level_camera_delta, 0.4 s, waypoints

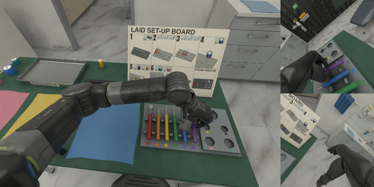R 489 252 270, 0 100 0, 10 0 100, 96, tips 15 -12 123, 21 106 124, 4 106 125, -13 107 122, -28 104 102. L 205 472 214, 0 100 -1, -99 1 10, 1, tips 15 -35 124, 16 -57 125, 7 -45 63, -10 -43 56, -22 -42 51. Base. Head 6 49. Camera 517, -1 78 62, 100 1 0

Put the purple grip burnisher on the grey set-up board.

R501500500500500500500 L501504502499499500499t501490496i501508497m500501501r500500500l500500500 B500500500 E501500
